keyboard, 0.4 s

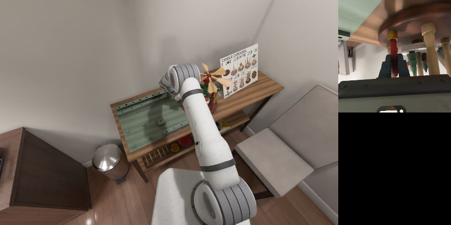R 154 692 628, 79 58 -21, 25 0 97, 13. Camera 776, 0 79 61, 100 0 0

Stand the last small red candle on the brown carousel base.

> d1 z15
